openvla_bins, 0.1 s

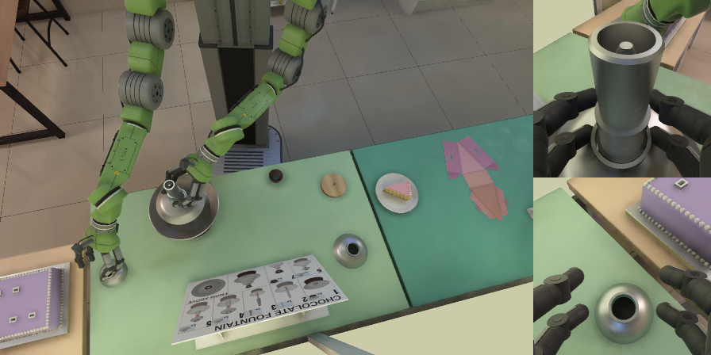R -501 266 882, -33 86 39, -89 -42 16, 63, tips 19 -40 146, 18 39 146, -18 39 147, -18 -39 147. L -271 56 877, -65 74 19, -69 -67 27, 36, tips 19 26 147, 18 -26 147, -18 -32 147, -18 31 147. Base. Camera 1820, 3 -40 -92

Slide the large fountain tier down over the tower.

128 128 128 128 128 128 128 128 128 128 128 128 128 128 128 128 128 128 128 127 131 134 128 128 128 77 128 129 128 128 126 128 128 127 128 128 129 128 128 128 128
